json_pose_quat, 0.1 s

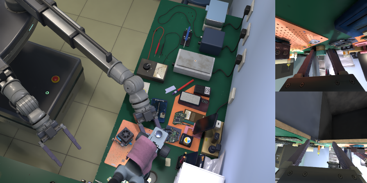R 604 -418 25, 75 -33 -57, 40 92 0, 80. L 892 -250 27, 61 -55 -56, 67 74 0, 49. Camera 936 -665 1157, -15 46 -87, 93 36 3
{"right": {"position": [0.604, -0.418, 0.025], "rotation": [0.453, 0.184, 0.868, -0.093], "gripper": 0.080}, "left": {"position": [0.892, -0.250, 0.027], "rotation": [0.437, 0.316, 0.825, -0.169], "gripper": 0.049}}

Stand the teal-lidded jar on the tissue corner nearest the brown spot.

{"left": {"gripper": 0.028}}
